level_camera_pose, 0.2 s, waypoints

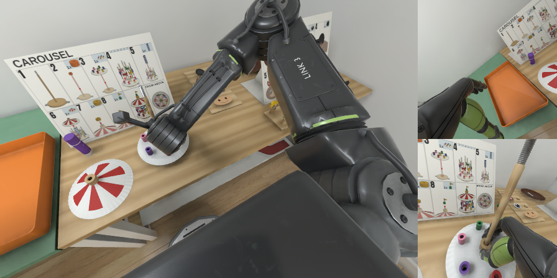R -162 422 310, -40 91 8, 15 -2 99, 20, tips 15 30 124, 24 65 125, 6 65 125, -10 43 56, -22 41 51. L -571 186 -31, 1 100 -1, 48 -1 -88, 96, tips 15 12 123, 21 -106 124, 4 -106 125, -13 -107 122, -28 -104 102. Base. Head -29 54. Camera 486, 0 81 58, 100 0 0
R460605328460591508515498599020t500500500i500500500m500500500r500500500l500500500 L357546242501600499548499412096t500500500i500500500m500500500r500500500l500500500 B500500500 E500500

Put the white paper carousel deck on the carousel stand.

R459607328460591507515499599005t502515495i499492497m500492496l501499501 L358546242500600500548500412096
